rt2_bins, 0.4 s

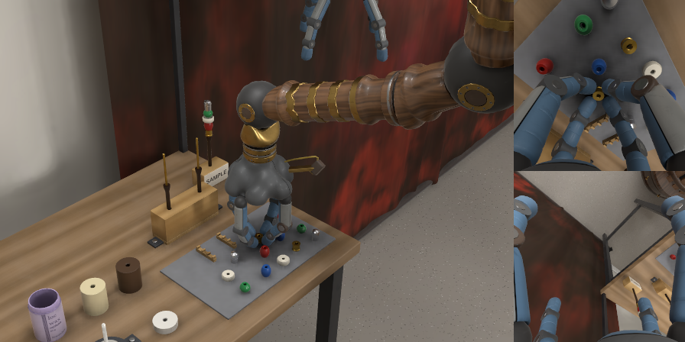R 659 -231 278, 0 0 -100, 0 100 0, 195, tips 0 -110 179, 109 0 179, 0 109 179, -109 0 179. L 524 142 19, 0 0 -100, -98 -19 0, 18, tips 0 18 179, 20 0 179, 0 -19 179, -19 0 179. Camera -237 864 852, 61 -57 -55, -68 -73 0

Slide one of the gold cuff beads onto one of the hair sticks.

0 128 128 128 128 128 128 0 128 128 128 128 128 128 128 128 128 128 128 128 128 128 128 128 128 128 255 128 125 128 125 128 128 128 132 128 132 128 128
